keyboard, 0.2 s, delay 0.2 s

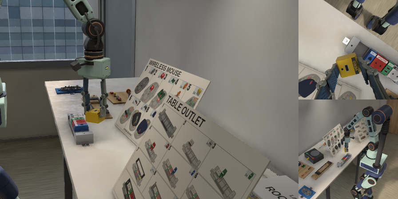R -177 387 1204, 1 100 0, -92 1 39, 50. Base. Camera 502, 1 27 96, 100 -3 0

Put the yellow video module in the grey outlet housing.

> a13 f3 w2 q15 x10
